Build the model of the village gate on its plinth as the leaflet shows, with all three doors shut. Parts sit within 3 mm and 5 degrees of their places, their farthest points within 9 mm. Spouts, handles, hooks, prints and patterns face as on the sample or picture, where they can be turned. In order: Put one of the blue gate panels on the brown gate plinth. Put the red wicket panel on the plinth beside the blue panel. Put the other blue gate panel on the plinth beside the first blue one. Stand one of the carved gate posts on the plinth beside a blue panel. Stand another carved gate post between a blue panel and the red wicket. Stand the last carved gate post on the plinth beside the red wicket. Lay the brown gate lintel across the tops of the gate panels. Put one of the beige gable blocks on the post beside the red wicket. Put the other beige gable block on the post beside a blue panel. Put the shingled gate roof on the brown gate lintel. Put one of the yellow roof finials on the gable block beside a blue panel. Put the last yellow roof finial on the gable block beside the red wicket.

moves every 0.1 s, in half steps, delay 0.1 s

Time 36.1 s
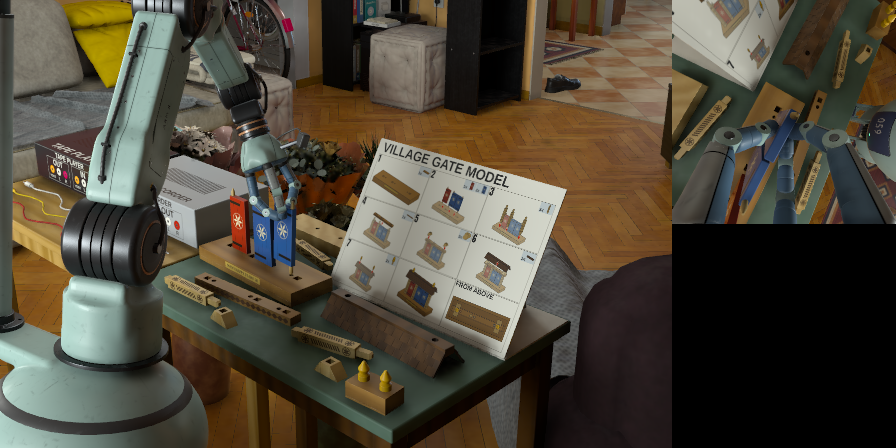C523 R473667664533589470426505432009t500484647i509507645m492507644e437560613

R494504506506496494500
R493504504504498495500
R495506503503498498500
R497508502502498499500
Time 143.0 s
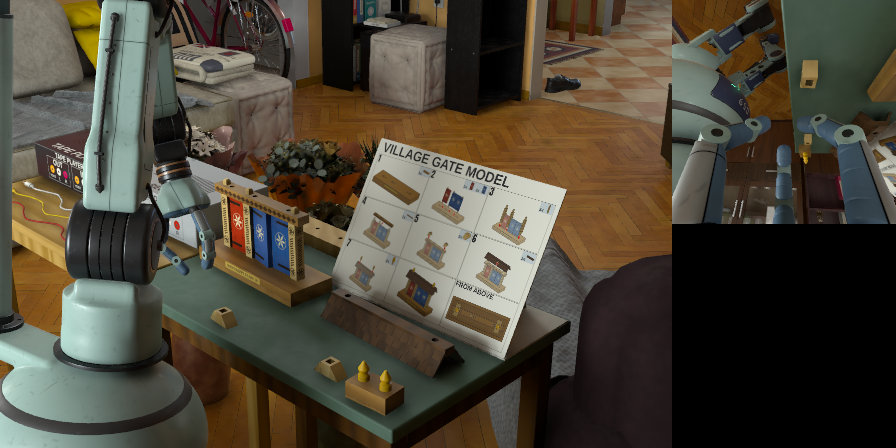C523 R443681625529588463595477520036t500474647i522513646m477513646e429552601

R541570515499498494500
R524552509501498497500
R509528504
hold
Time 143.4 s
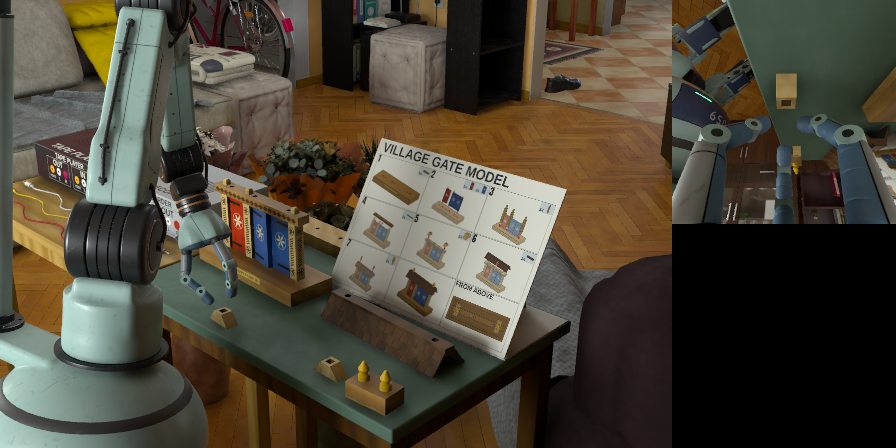C523 R449692627532587462595475521036t500474647i522513646m477513646e431559613

hold
hold
hold
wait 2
R500512504
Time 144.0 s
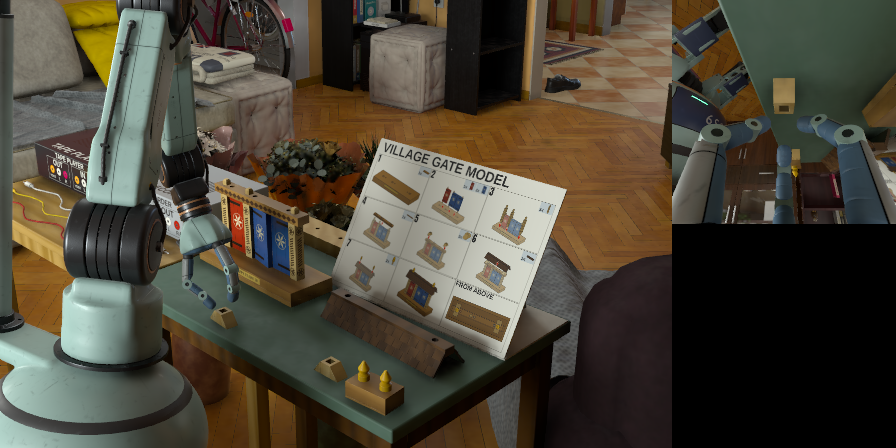C523 R449693627532587463594475521036t500474647i522513646m477513646e431559613

R500526507
R499534505
R499534503
R500520500
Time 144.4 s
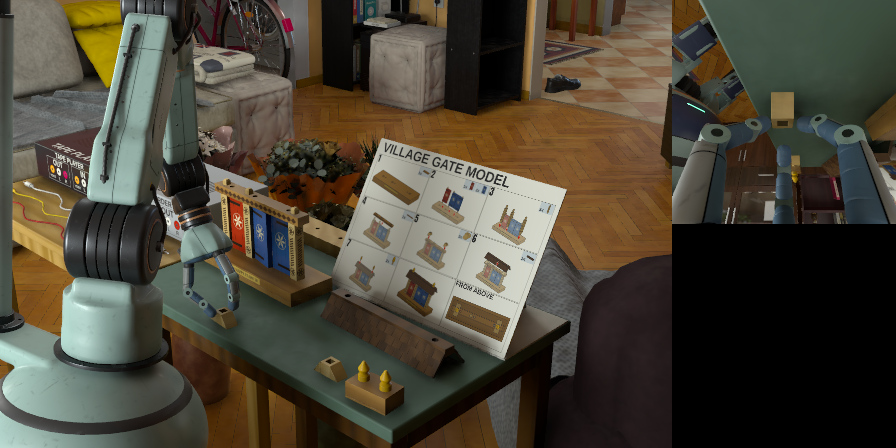C523 R448700629532587462594475521036t500474647i522513646m477513646e432564620

hold
R500500500
hold
Rt500506500i495497500m504497500
Rt500502500i499499500m501499500
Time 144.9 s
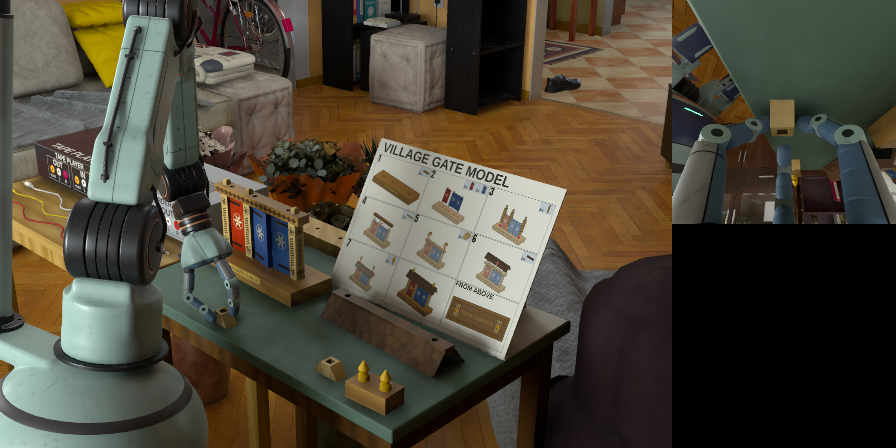C523 R448700629532587462594475521031t500477647i520512646m479512646e432564620

Rt500505498i494497498m506497498
Rt500505500i496497500m504498500
Rt500504500i497498500
Rt500498500i502500500m502499501
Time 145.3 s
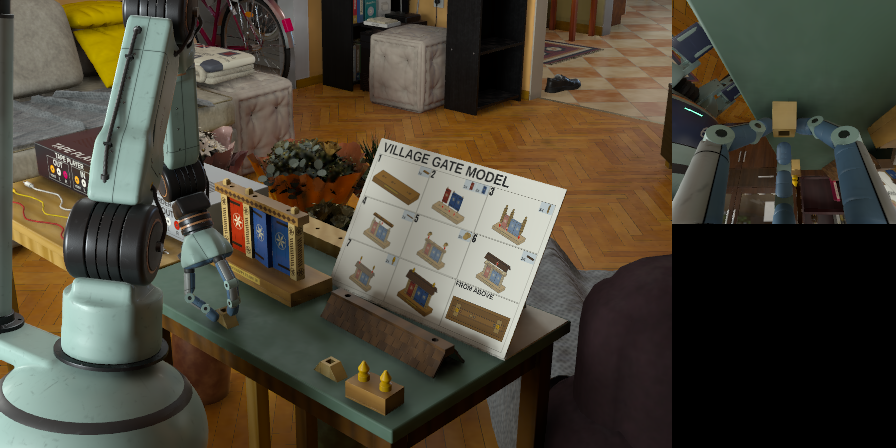C523 R448700629532587463594475521026t500479647i519512647m483510646e432564620

Rt500497500i502500500m503498501
Rt500503499i498498499m501500500
Rt500508498i493495497m504497497
Rt500511496i488493495m508495495
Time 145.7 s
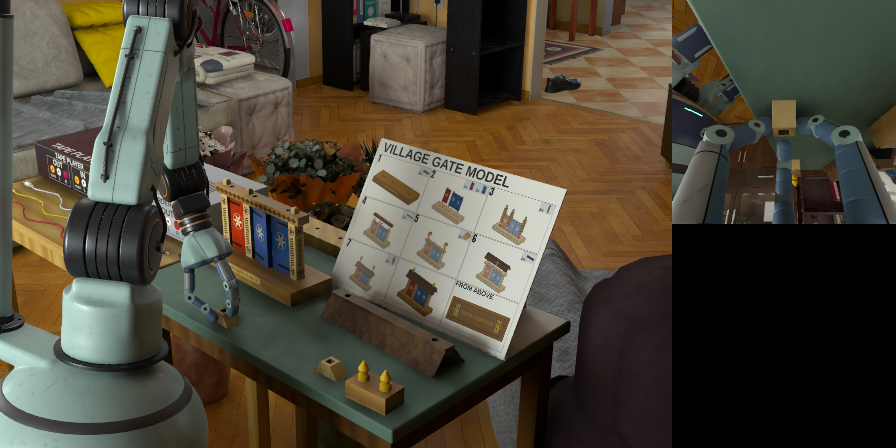C523 R448700629532587463594475521024t500479646i519512646m485509646e432564620

Rt500508497m507496496
Ri491491496
Rm503499499
hold
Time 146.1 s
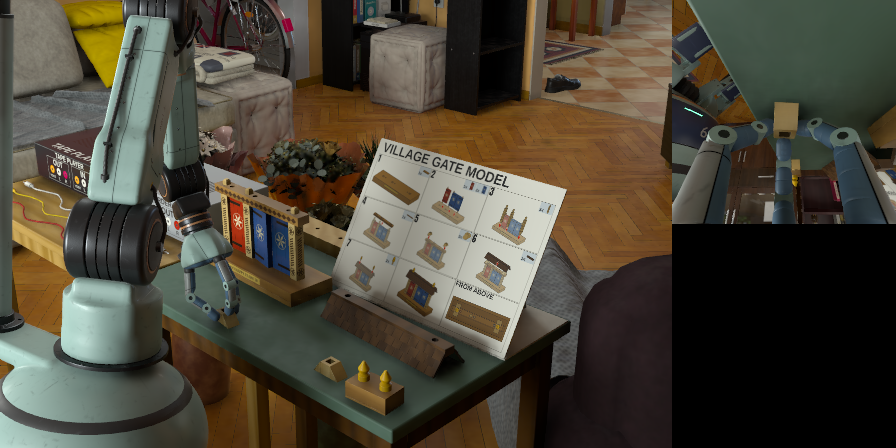C523 R448700629532587463594475521019t500481646i516512646m489506643e432564620

hold
R500486504
R497468511499496503500i493490495
R494450529501484506500
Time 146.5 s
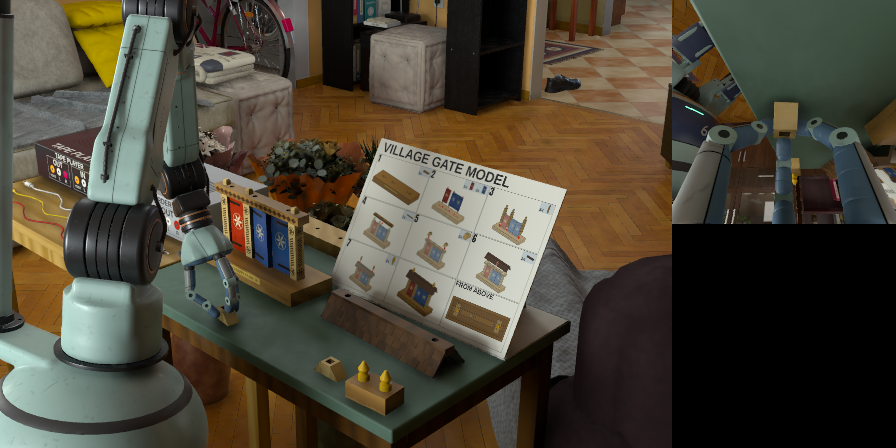C523 R448697630531587463594475522019t500480646i516512646m489506644e432562617

R490436547505470509500
R487422565504454511500
R485414578505442513500i493490496m503500499
R484414581507434512500
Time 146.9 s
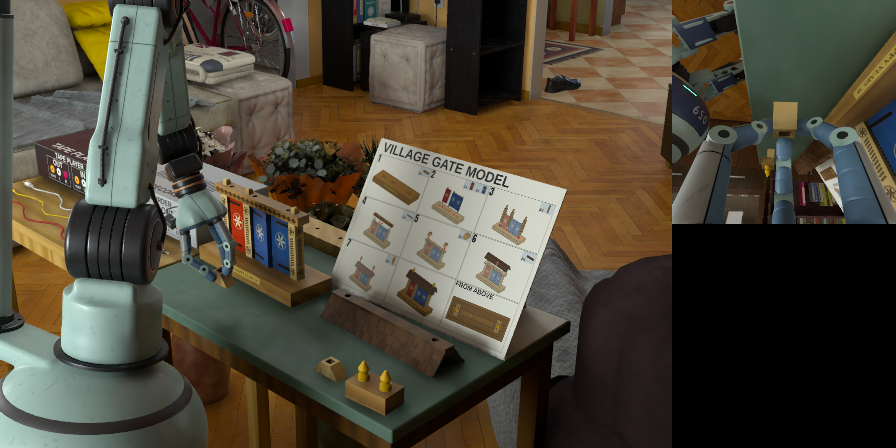C523 R445678646535592480581482556019t500480646i517512646m490506644e429554605

R488420579507430508500
R490426579506430503500
R492432583505428501500i493489495m502500499
R494442586505430497500
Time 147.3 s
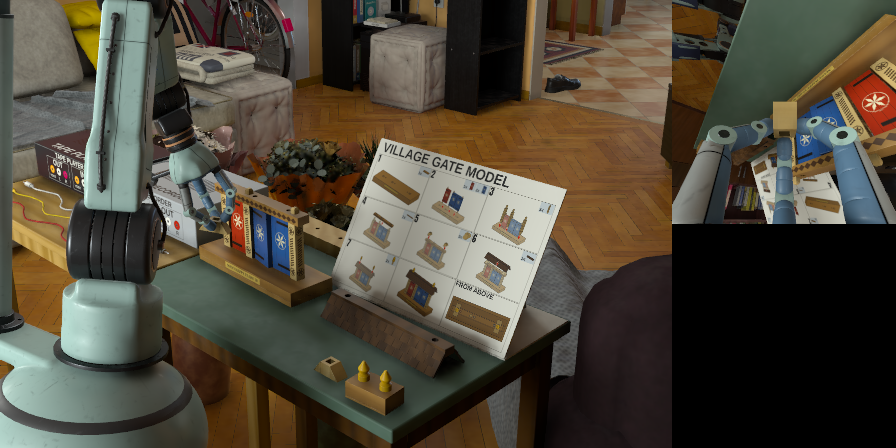C523 R443663662537593501547481586019t500480646i518511647m490507643e428549594

R498450593505430493500
R504458604506430490500
R509468612506432487500m500499500
R511480604505444485500
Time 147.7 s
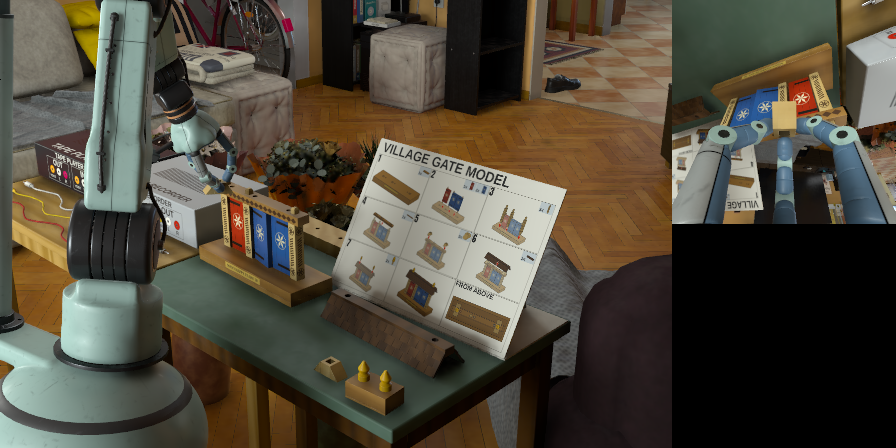C523 R444653685537590524497476597019t500480646i518511647m490507643e427550597

R511490591505456488500
R507504561503474494500
R504512535502488496500
R502510515
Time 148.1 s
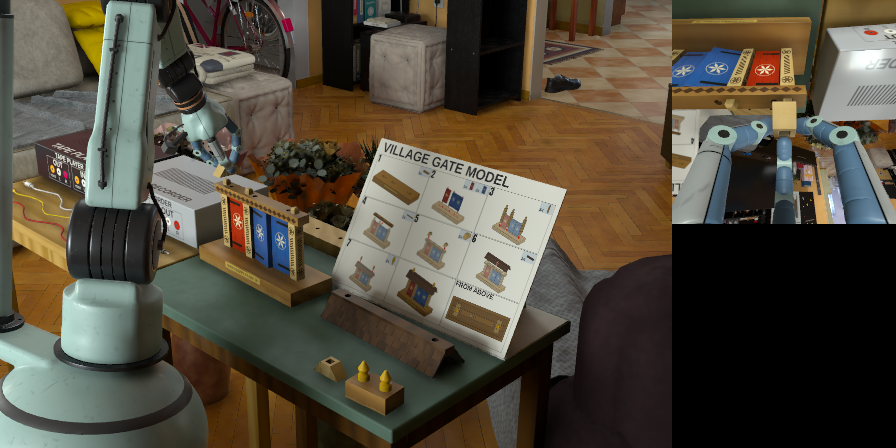C523 R445653700536587534474475593019t500480646i518511646m490506643e428553604

hold
R500502500502500499500
hold
hold
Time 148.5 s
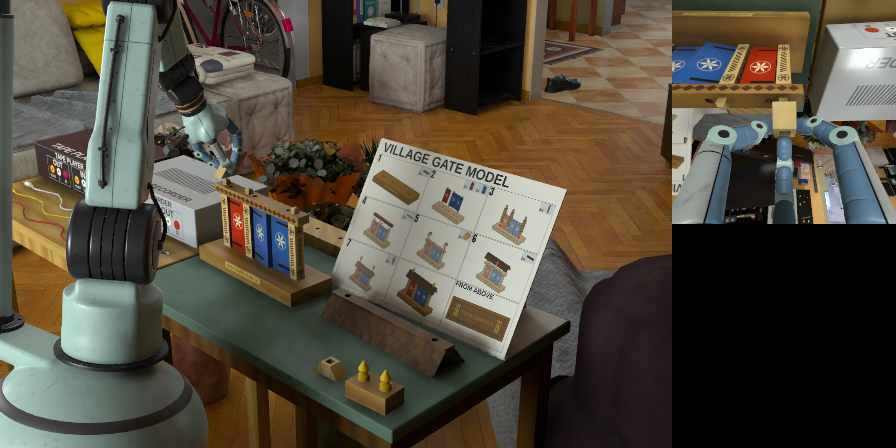C523 R445654700537586535473474593019t500480646i518511646m490506643e427554604

hold
hold
R497504495503500501500
R494508490504500500500
R493510492m499500500
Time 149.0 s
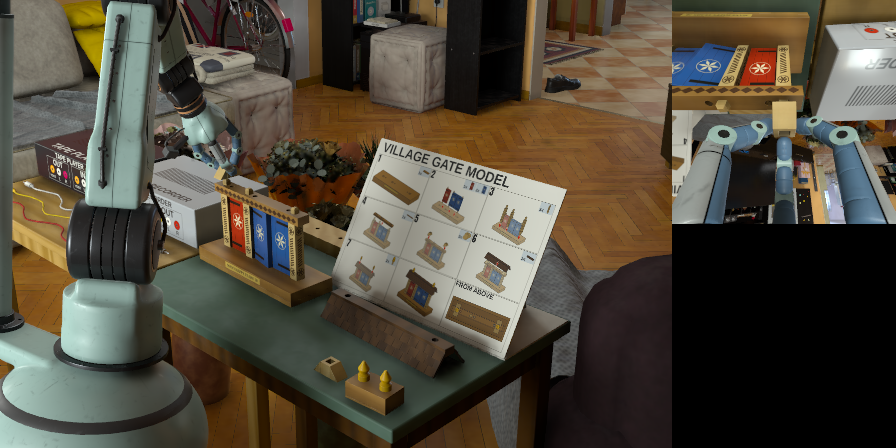C523 R444655699537586536473472592019t500480646i518511646m490506643e427553603

R496512498
R500514500
R502512499i492490495m502498499
R500508500m501500500
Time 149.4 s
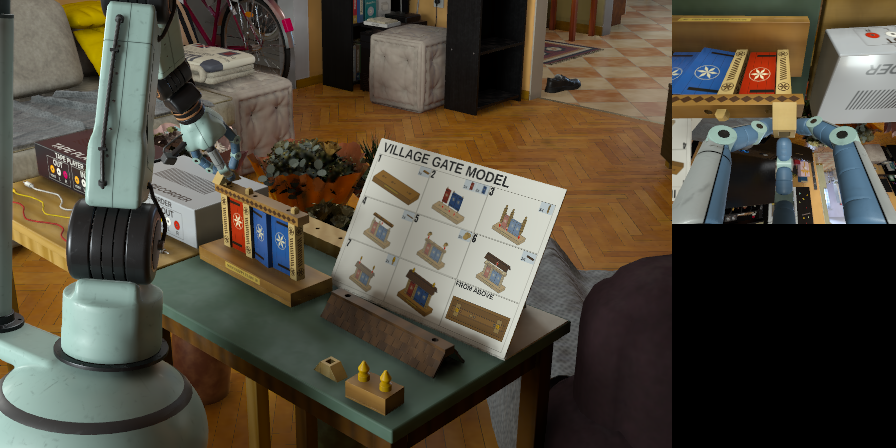C523 R444657699537586536473472592019t500480646i517511646m489506643e427553604

hold
R500506500500500500500
hold
hold
R500504500t500506498i495493497
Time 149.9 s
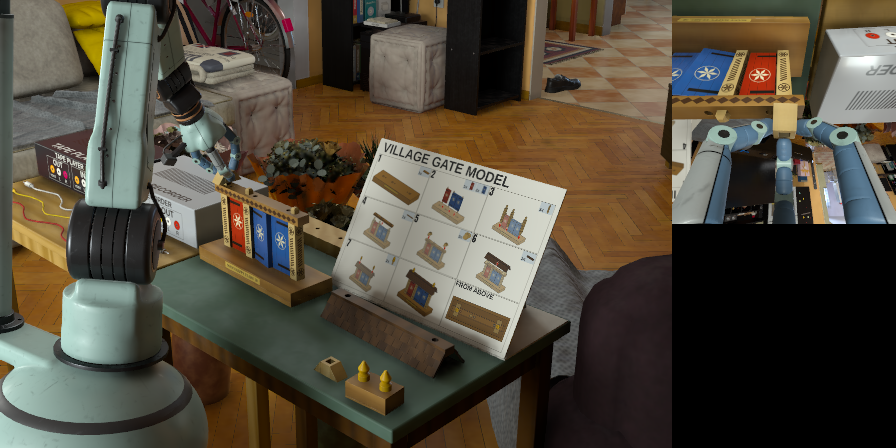C523 R444657699537585537473472592019t500480646i516512646m489507644e427553604

R500500500t500502499i498497499m501500500
Rt500499500i501500500m499501500
R500498500t500497500i503501500m497502500
R500490500t500496500i504502500m496502500
R500478500m496502500
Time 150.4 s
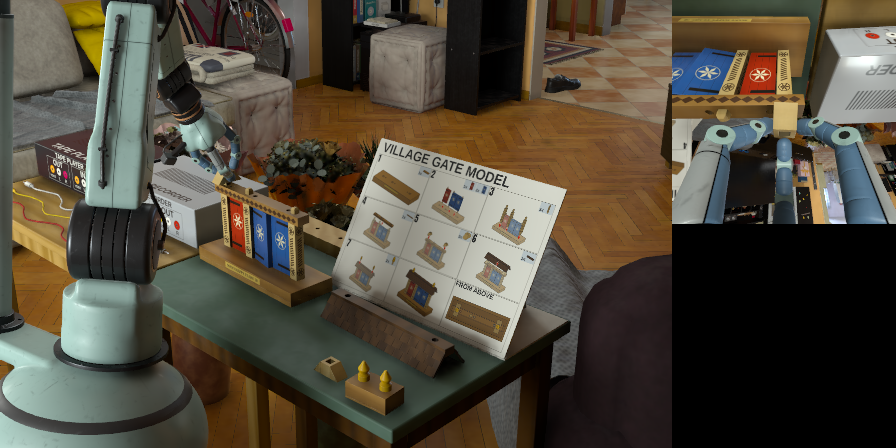C523 R444656699537586536473472592025t500477646i519513646m487508644e427553604

R500472500t500498500i501500500m495502501
R500474500t500499500i501499500m494503502
R500484500t500499500i501499500m495503502
Rm496503502
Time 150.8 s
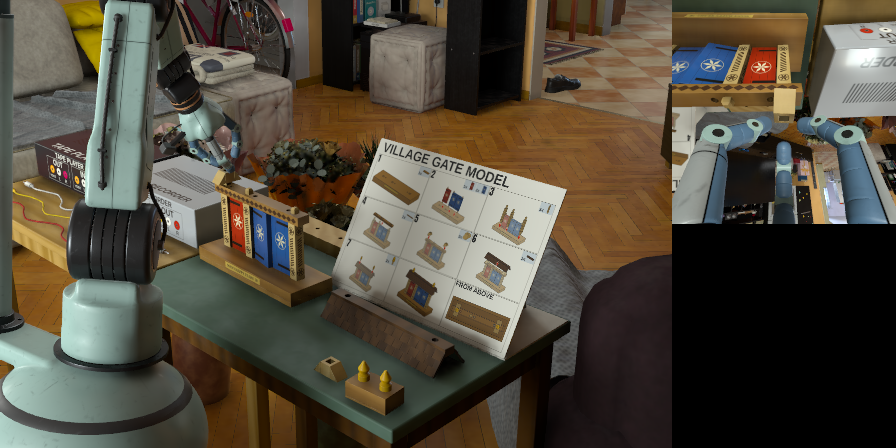C523 R444651699537585537473472592032t500475646i521513646m481511645e427552601

Rt500499500i501500500m497502501
hold
R500500500498500501500t500506500i496497500m504497500
R500500500492500507500t500512500i491494500m510494500
R501500502486500515500t500512500i491494500
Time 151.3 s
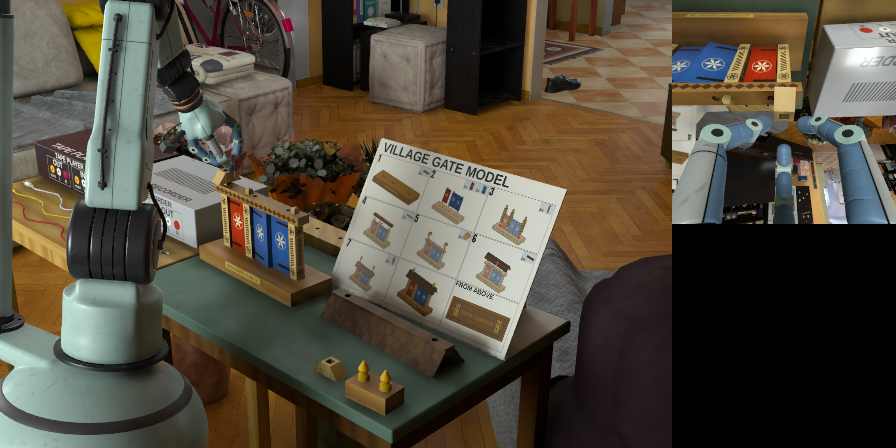C523 R444651699536586535473473593030t500477647i520512646m480511646e428552601

R501500502483500519500t500505500i493496500
R501500502481500520500t500503499i495497498m505497498
R499500503481500520500t500503500i497498500m503498500
R499500503481500520500t500503499i498499499m502499499
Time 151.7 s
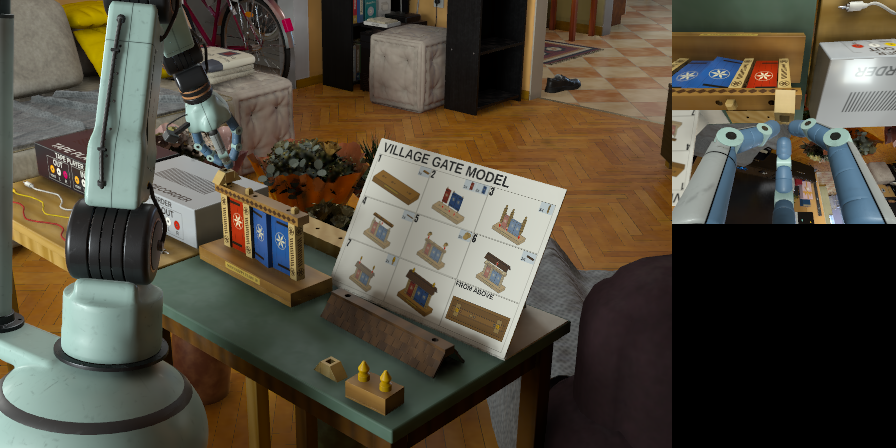C523 R444651699524594524477482596010t500486646i511507646m489506646e429554606

R501498502481500520500t500505498i495497497m505497497
R501500502481500520500t500501500i499500500m501500500
R499500503481500520500t500502499i497498499m504498499
R501500502482500517500t500504498i494497497m506497497
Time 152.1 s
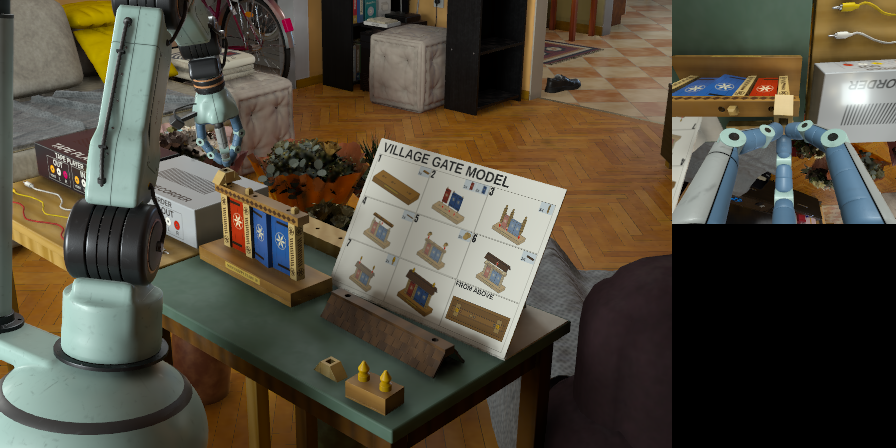C523 R444651699509599510479492597003t500490645i509505645m492505645e432558612

R499504503486498515500t500499501i501500501m499501501
R500510500490500510500t500502500i498499499m502499499
R500516500t500498501i502501501m499501501
R500518500t500503498i496498498m504498498
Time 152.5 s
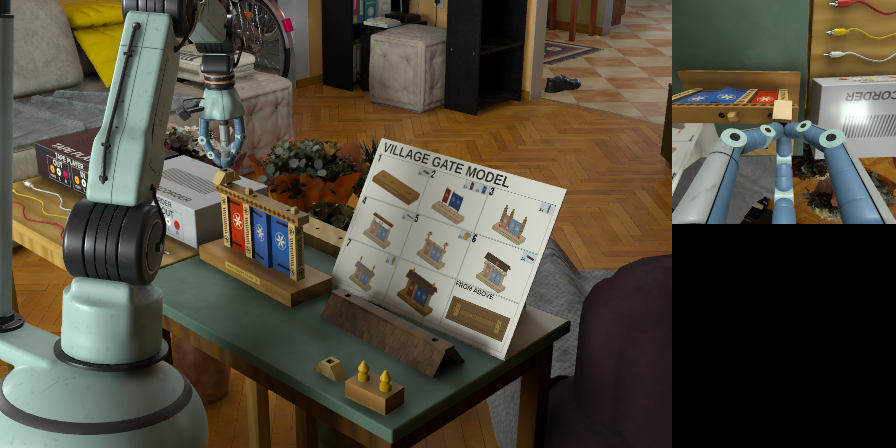C523 R443652699500600501479499598001t500491645i508504645m493504645e433561616

R500518500t500500501i501501501m499500501
R500518500t500503499i497498499m503498499
R500524500t500505498i493496497m506496497
R501528502t500505497i493496496m507495496
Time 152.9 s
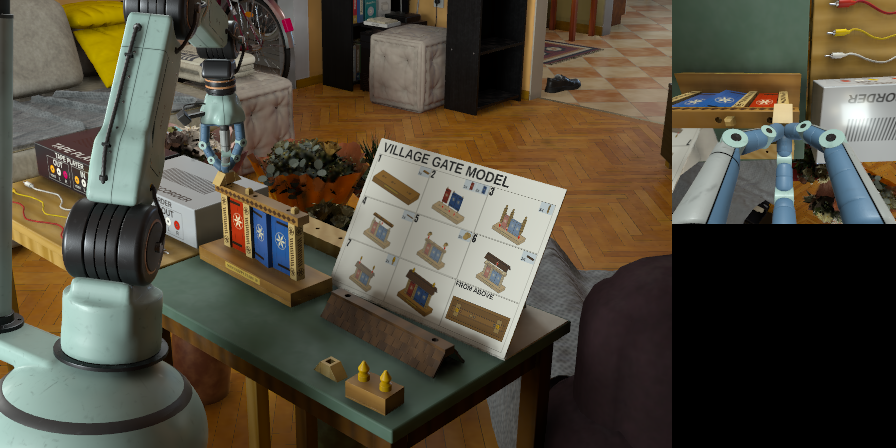C523 R443655699500600501479499598000t500492645i507504645m494504644e433562617

Rm506496497
R500518500t500503499i495497497
Rt500504499i494496497m507496496
Rm507495496
R498516501
R500506500
R500494500
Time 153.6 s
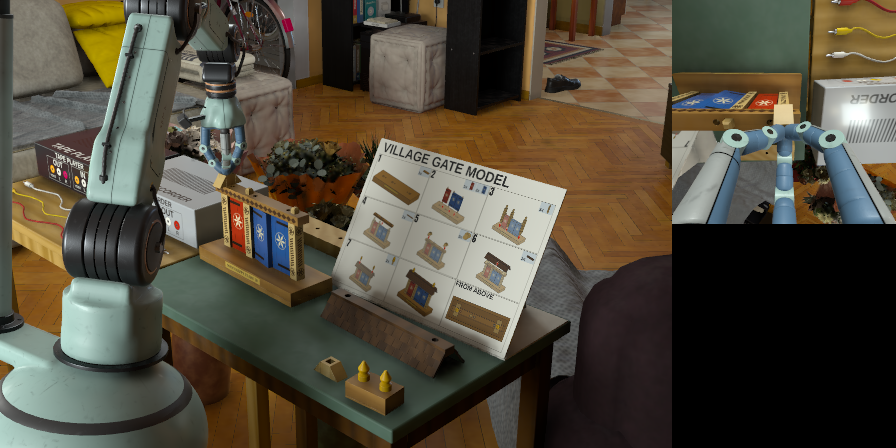C523 R444656698500600501479499598000t500494644i506504644m494504645e434562617

R500482500
R502476499t500496502i503501502m496501502
R502482499
R500494500
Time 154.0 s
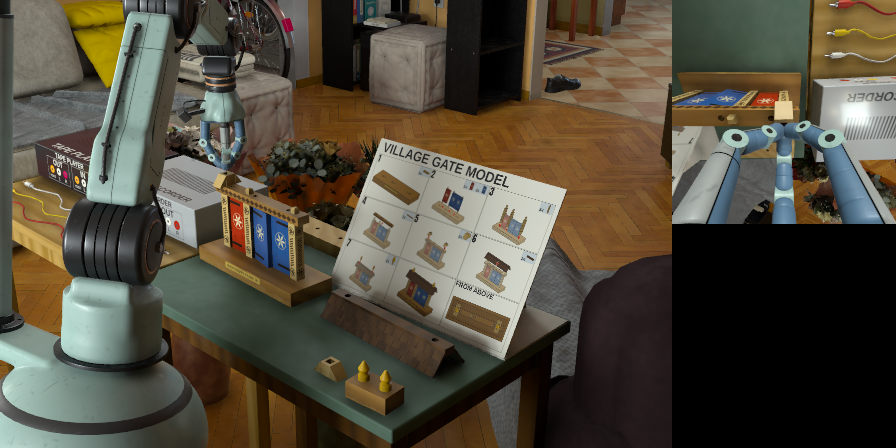C523 R444652698500600501479499598003t500490646i508504646m492504646e433561616

Ri501501501m499501501
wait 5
R499504503
R499510503503500501500
R498516501
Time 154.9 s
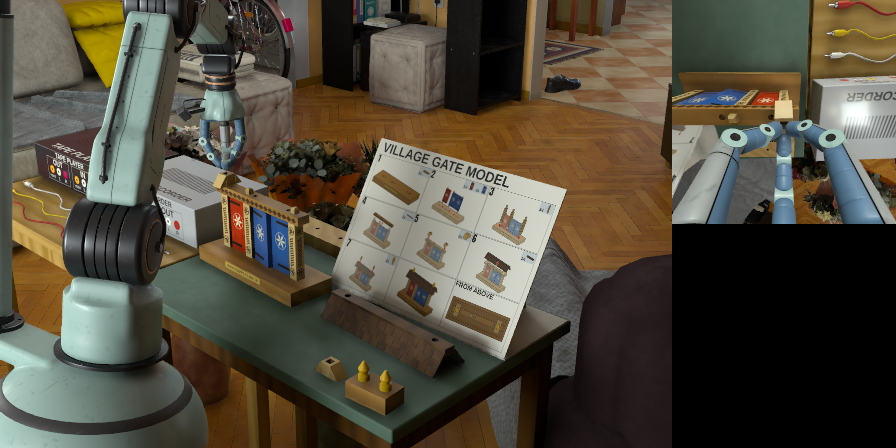C523 R444653699500600501479499598005t500489647i510505647m491505647e433561616

R500516500
R500518500
R500518500
R499524498
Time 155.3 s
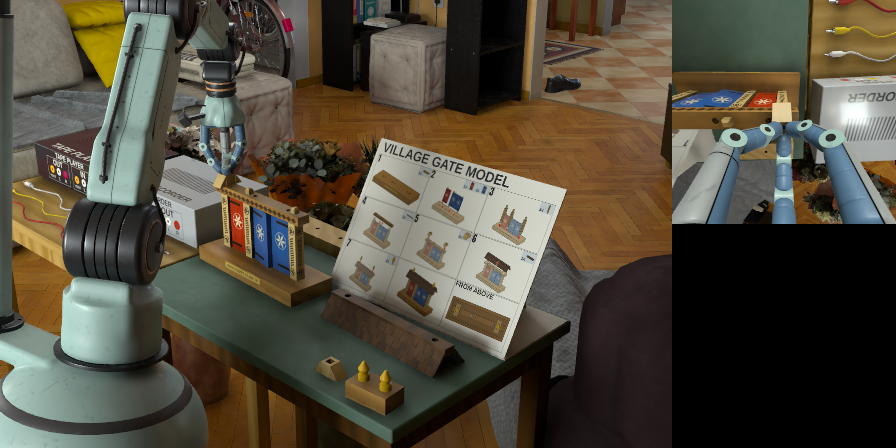C523 R443655699500600502479498598005t500490646i509505647m491505646e433562617

R500530500
R500532500m499500501
hold
hold
R500518500
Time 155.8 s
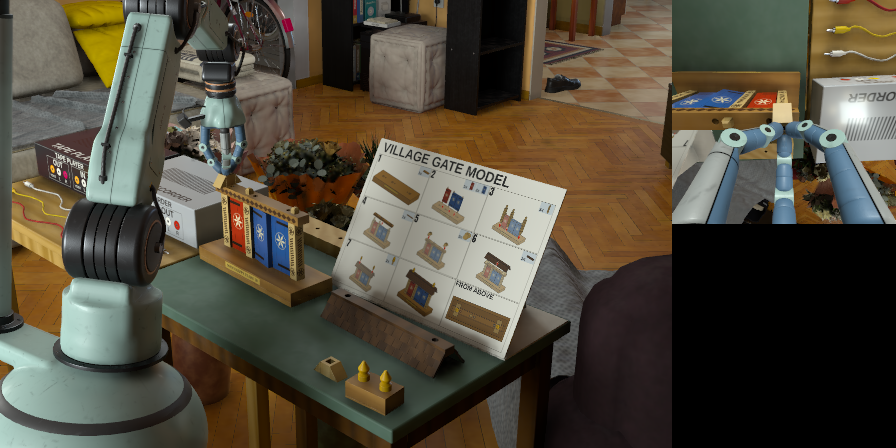C523 R443656699500600503479497598005t500490646i509506646m491505646e433562617

R500504500t500498502m498500501
R500490500500500500500
R500480500
R500482500m500501500
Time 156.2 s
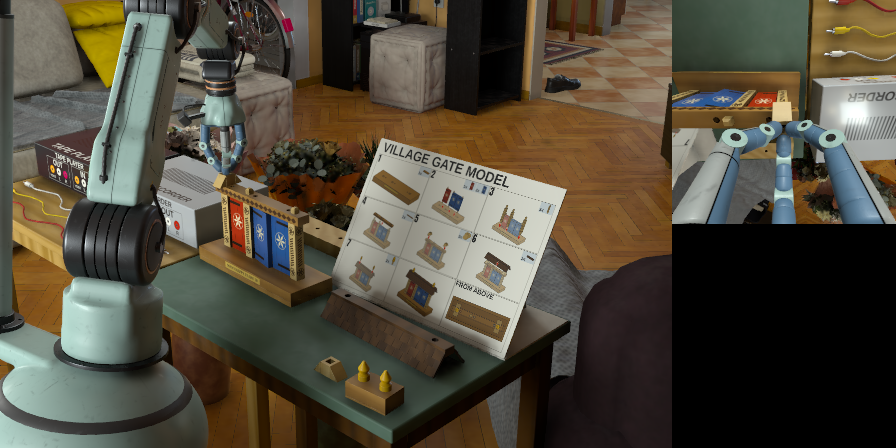C523 R444653699500600502479498598007t500488648i509506647m490505647e433561616

Rt500501499m501500500
hold
hold
R500504500
R500510500
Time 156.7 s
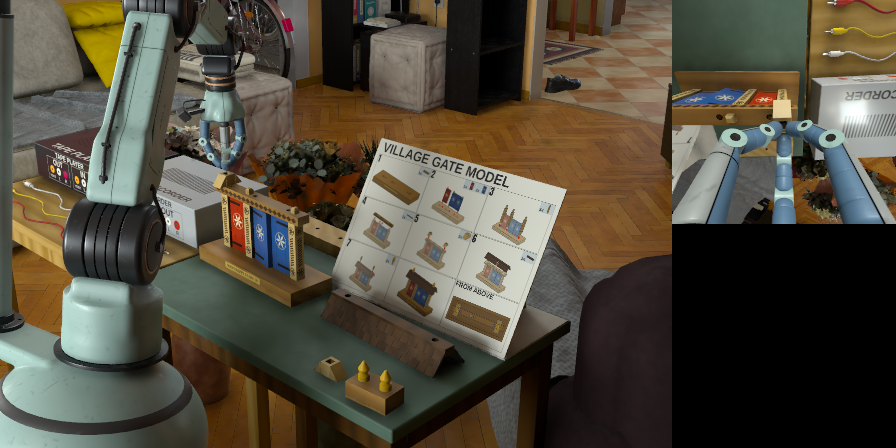C523 R444653699500600502479498598006t500489647i509506647m491505647e433561616

R500516500
R502520499
R502520499
R499522498
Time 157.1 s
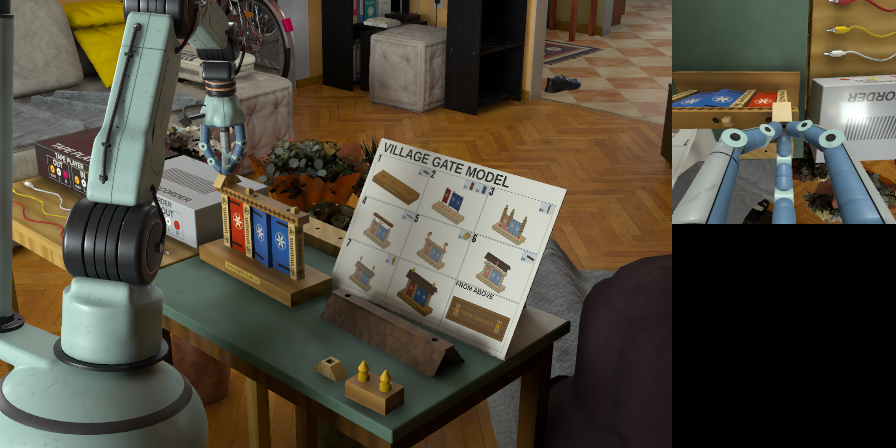C523 R444655699500600503479497598005t500490646i509506646m491505646e434562616

R500530500
R500536500
R500538500m498500501
Rt500498502i501500501
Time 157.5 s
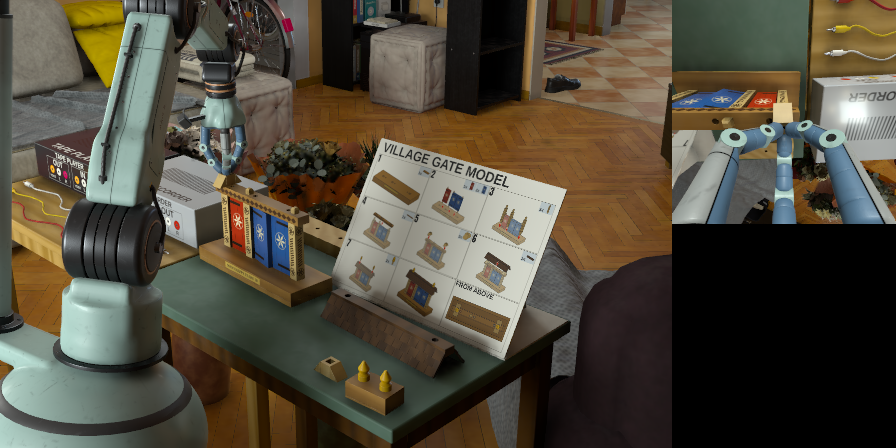C523 R444656699500600503479497598004t500490645i509506646m492505646e434561616

hold
Rm498500502
R499538503t500497503i501499502
R503538505
R506538506t500496503i502499502
Ri502499502m497500502
Rt500496503
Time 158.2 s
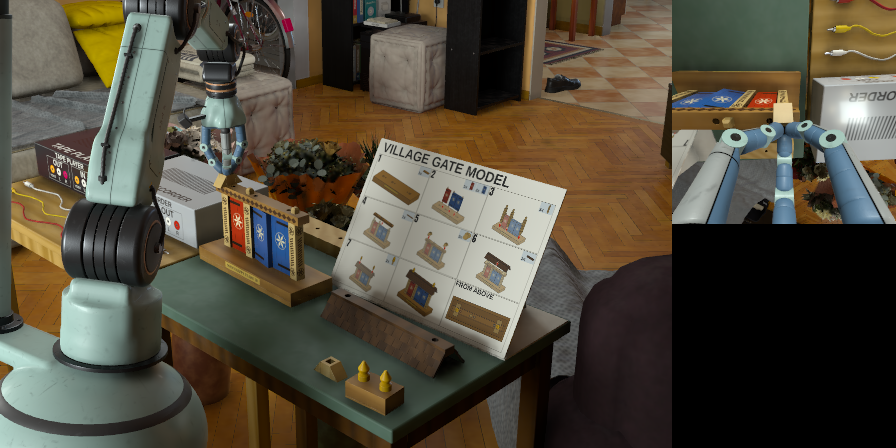C523 R444656699500600503479497598004t500491646i509506646m492505646e434562617

hold
Rt500495503m496500502
Ri503499502
hold
R504534502t500488503i509503502m490503502
R504506502t500483503i513505502m486506502
R505476501502502499500t500481503i515506502m484507502
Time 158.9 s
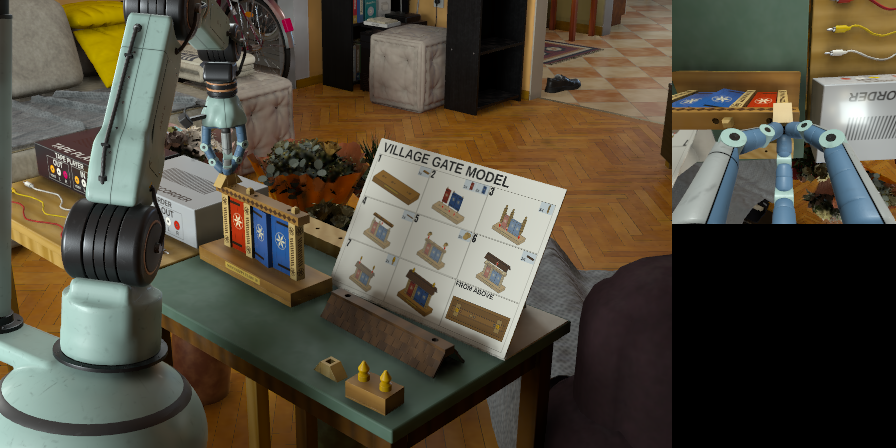C523 R444655699500600502479498598012t500486646i513506646m487506646e434562617

R517474502505512501500t500484503i511506502
R531490505509526504500t500500499i501502499m500501499
R549518513513544506500t500507498i496500499m504499499
R560534516516560512500t500508498m505499499
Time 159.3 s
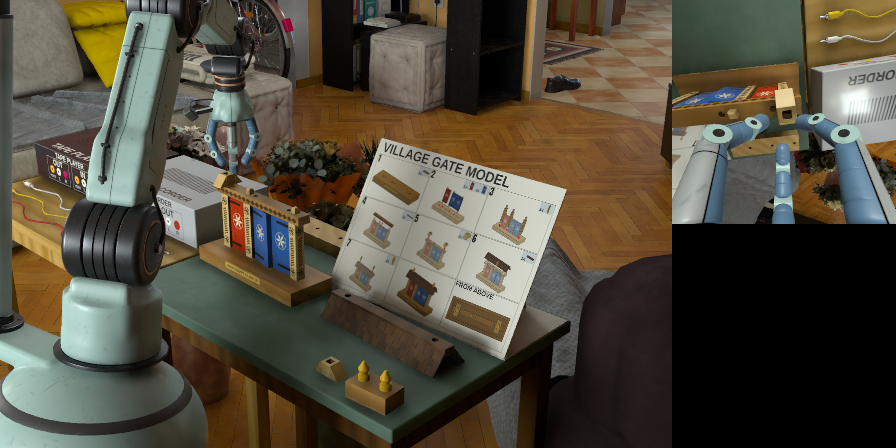C523 R451654701498600509499491600031t500475648i520511647m479511647e436561615

R565544509510574517500
R565550502501582522500
R557552495488580523500
R549552488476576526500
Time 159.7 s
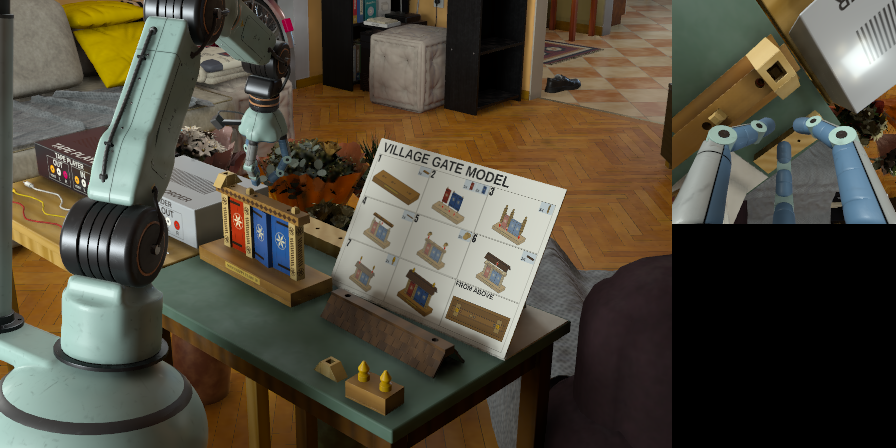C523 R465666701488599511561499580025t500480647i518510647m482510647e444566619

R542550481466570524500
R539548475457564522500
R532548472451558519500
R530550471446554515500
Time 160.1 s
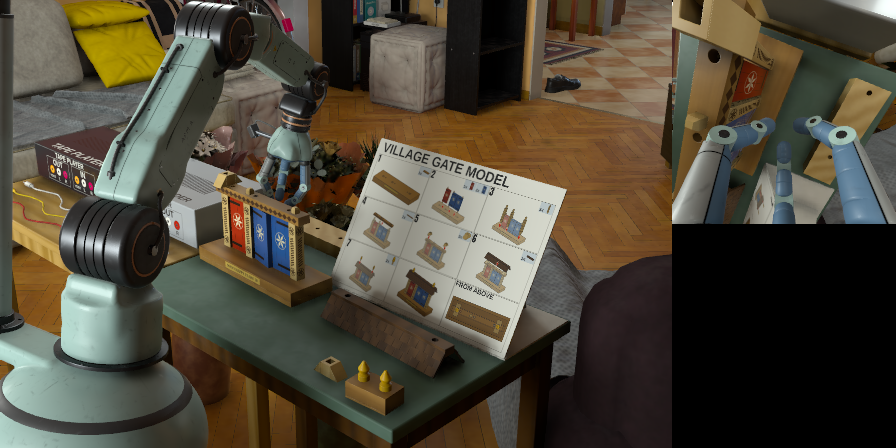C523 R472675696474596491586528544025t500480647i518510647m482510647e454580629

R527548471448546509500
R523544468454538508500
R513538467470524504500
R506530471487512501500
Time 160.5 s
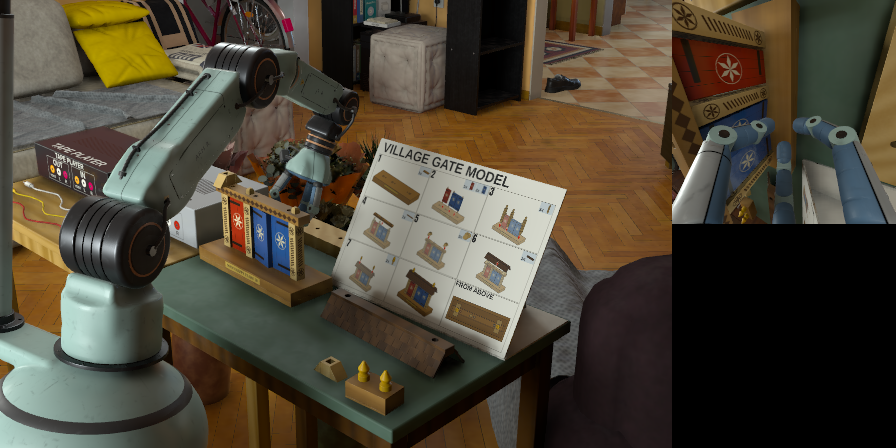C523 R477684688462588470591541506025t500480647i518510647m482510647e461596636

R502514483
hold
hold
R498500501
hold
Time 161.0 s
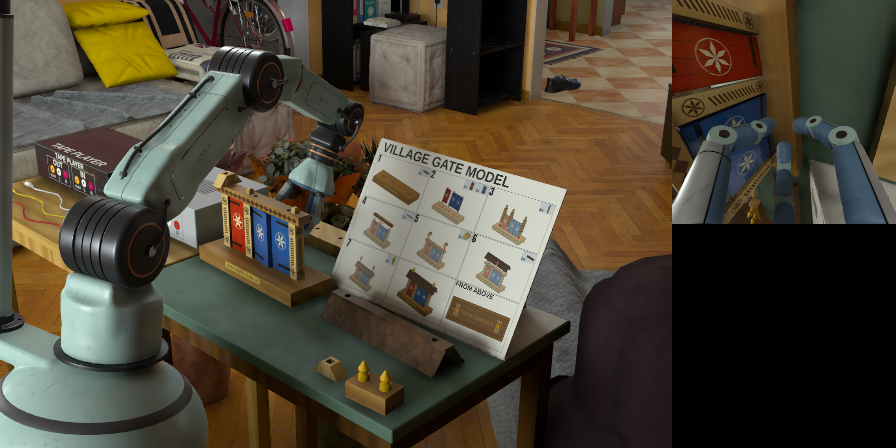C523 R477686686462587470591541504025t500480647i518510647m482510647e462596635

hold
hold
R499506494
R496510486
R495512480
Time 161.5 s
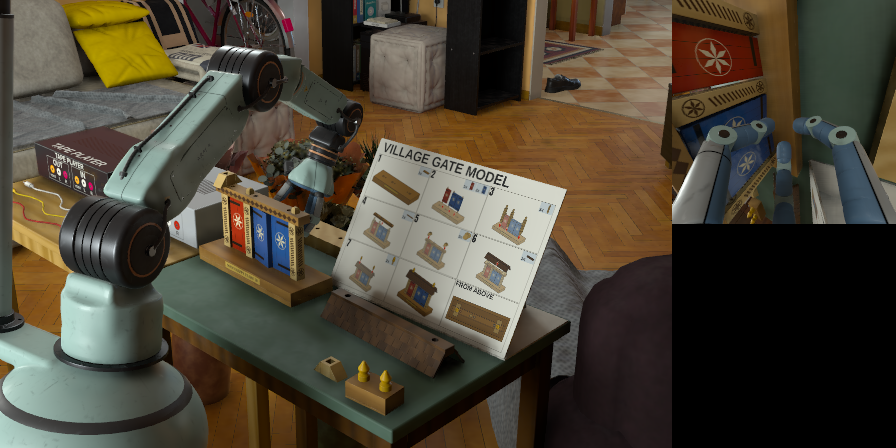C523 R477687685462587470591541504025t500480647i518510647m482510647e462595635

R494514478
R495514480
R497512483
R496506486
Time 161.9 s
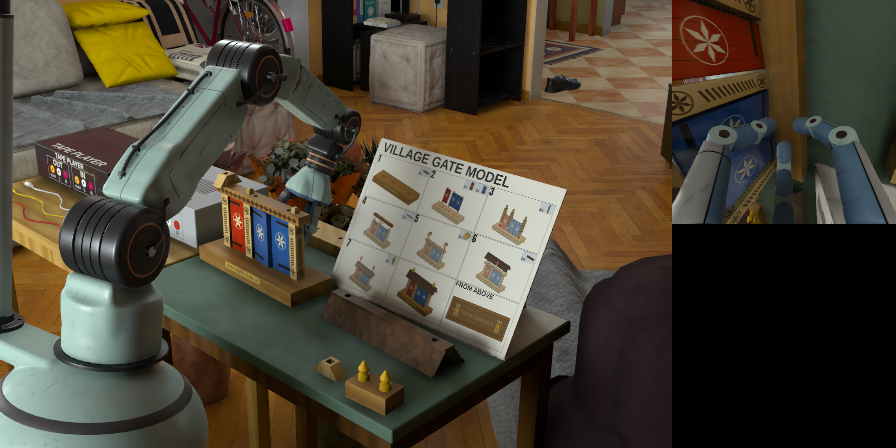C523 R475690681462587470591541504025t500480647i518510647m482510647e461592633

R495502487
R496500489
R496500489498500501500
R496500489
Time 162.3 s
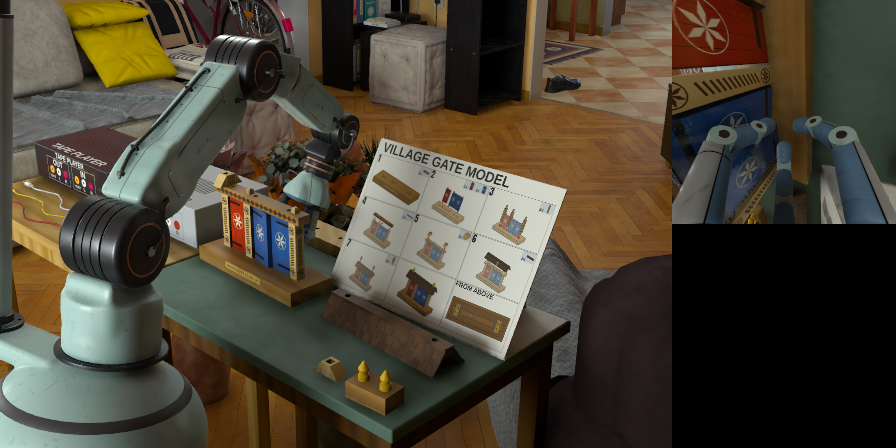C523 R475690678462587470591541504025t500480647i518510647m482510647e461590632

R497500490
R499496498
R503494510
R506492518
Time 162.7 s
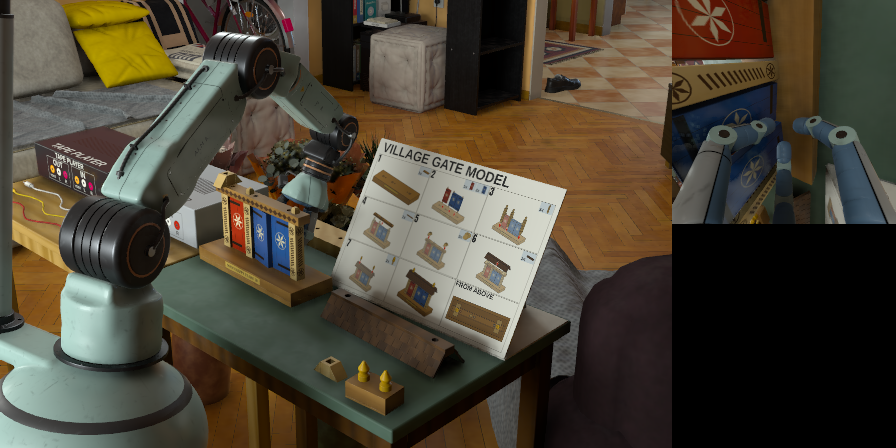C523 R474690677461587469591542504025t500480647i518510647m482510647e461590632

R508490521
R508492518
R506494515
R503496510
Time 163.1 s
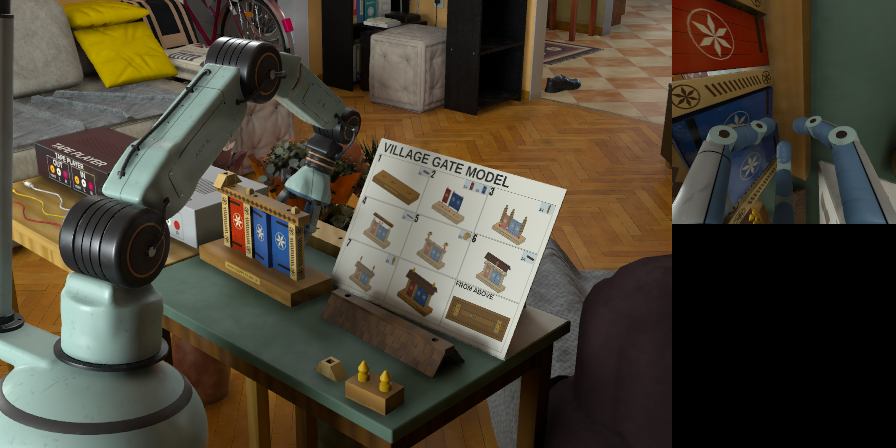C523 R476688681461587469591542504025t500480647i518510647m482510647e461592634

hold
hold
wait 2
R505490509t500505500i495497500m505497500
R507478517502498499500
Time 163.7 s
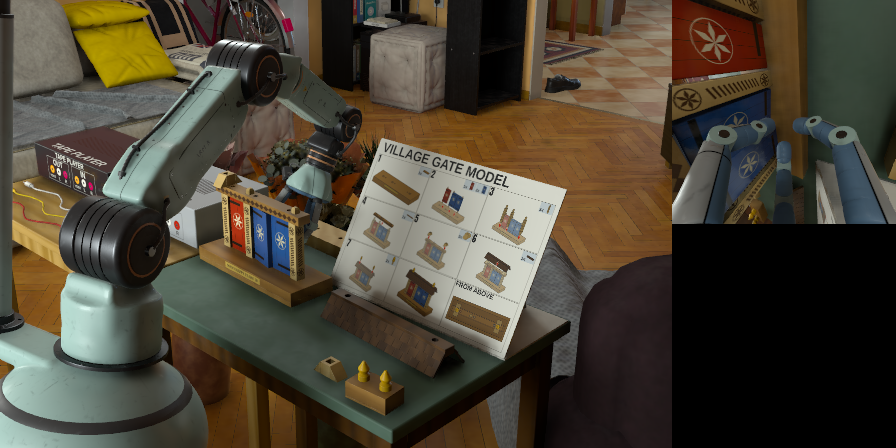C523 R476687682461587469591542504025t500480647i518510647m482510647e462593634

R508458521508486498500t500505500i495497500
R508436521516474495500t500503500m503498500
R506410522524458493500t500504498i495497497m505497497
R506394522528444493500t500503500i498499500m503498500
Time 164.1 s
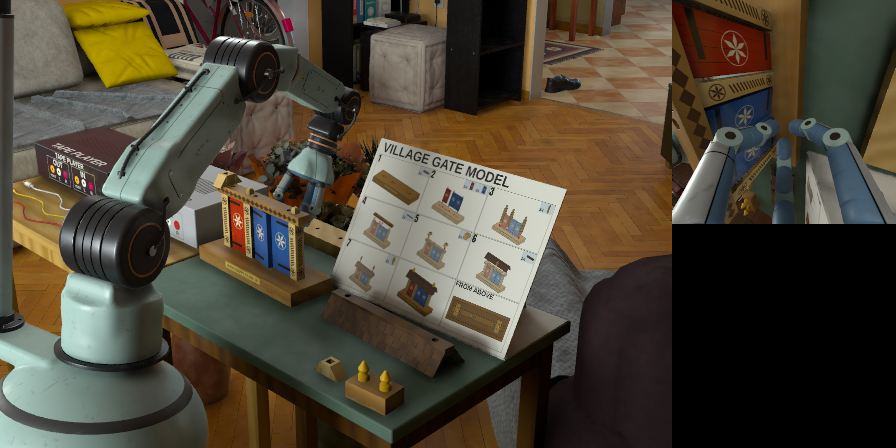C523 R478676686468590472590538520013t500486647i512507647m487507647e458587632

R505384520530434492500t500503499i496497498m504498498
R501386518530428488500t500505498i493496497m506496497
R496398514526424485500t500501499i499499499m501499499
R488410507522422483500t500498501i502501502m498501502
